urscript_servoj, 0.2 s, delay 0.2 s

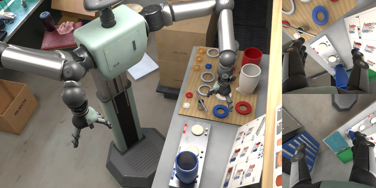R joints -2 135 22 124 -73 46 51, 383 -351 1368, -1 0 -100, 0 100 0, 126, tips 0 -75 145, 23 74 147, 0 74 147, -23 74 147. L joints 101 58 -123 109 -65 -2 -45, 467 339 1035, 0 -1 -100, 100 -7 0, 126, tips 0 74 145, 23 -72 147, 0 -72 146, -23 -72 147. Torso joints 924. Base. Camera 1048 -481 2300, -56 32 -76, 62 78 -12
servoj([-0.0327, 2.3576, 0.3786, 2.1684, -1.2789, 0.8005, 0.8903]) # right
rq_move(0) # right
set_thumb([0.000, -0.075, 0.145]) # right
set_index([0.023, 0.074, 0.147]) # right
set_middle([0.000, 0.074, 0.147]) # right
set_ring([-0.023, 0.074, 0.147]) # right
servoj([1.7697, 1.0138, -2.1521, 1.8996, -1.1394, -0.0269, -0.7894]) # left
rq_move(0) # left
set_thumb([0.000, 0.074, 0.145]) # left
set_index([0.023, -0.072, 0.147]) # left
set_middle([0.000, -0.072, 0.146]) # left
set_ring([-0.023, -0.072, 0.147]) # left
set_torso([0.924])
set_base([0.000, 0.000, 0.0000])

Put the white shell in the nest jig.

servoj([-0.0329, 2.3605, 0.3793, 2.1658, -1.2800, 0.8027, 0.8884]) # right
servoj([1.7542, 1.2425, -2.1564, 1.7904, -1.1519, -0.0263, -1.0327]) # left
set_index([0.023, -0.071, 0.147]) # left
set_middle([0.000, -0.073, 0.146]) # left
set_ring([-0.023, -0.071, 0.147]) # left
set_torso([0.923])
set_base([0.000, 0.000, 0.0001])
